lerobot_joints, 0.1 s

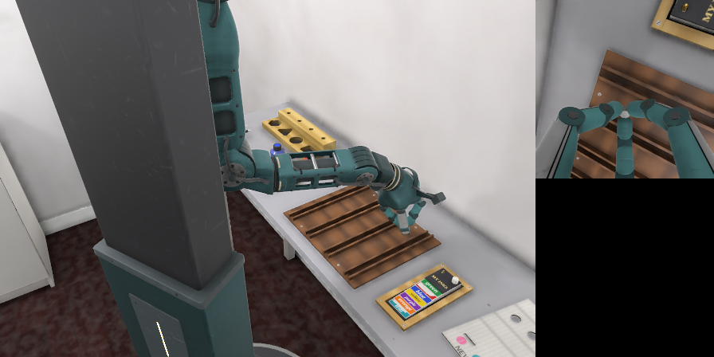R joints 47 -7 92 15 -29 161, 355 -267 50, 23 -19 -95, -75 59 -30, 9, tips 0 -12 152, 11 6 151, -11 6 151. Torso joints 821. Base. Camera -450 -433 752, 67 46 -58, 53 -85 -5
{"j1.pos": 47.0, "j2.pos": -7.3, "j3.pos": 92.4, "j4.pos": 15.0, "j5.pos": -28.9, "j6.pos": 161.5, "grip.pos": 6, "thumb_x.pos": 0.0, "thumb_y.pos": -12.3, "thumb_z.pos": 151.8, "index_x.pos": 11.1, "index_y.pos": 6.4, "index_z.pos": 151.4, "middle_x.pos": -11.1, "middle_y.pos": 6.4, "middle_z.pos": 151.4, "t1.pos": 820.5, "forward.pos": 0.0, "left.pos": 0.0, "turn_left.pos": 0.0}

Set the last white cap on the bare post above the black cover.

{"j1.pos": 55.5, "j2.pos": -0.8, "j3.pos": 88.2, "j4.pos": 14.1, "j5.pos": -38.9, "j6.pos": 161.7, "grip.pos": 0, "thumb_x.pos": 0.0, "thumb_y.pos": -9.6, "thumb_z.pos": 150.4, "index_x.pos": 7.2, "index_y.pos": 4.0, "index_z.pos": 149.3, "middle_x.pos": -7.3, "middle_y.pos": 4.1, "middle_z.pos": 149.3, "t1.pos": 820.5, "forward.pos": 0.0, "left.pos": 0.0, "turn_left.pos": 0.0}
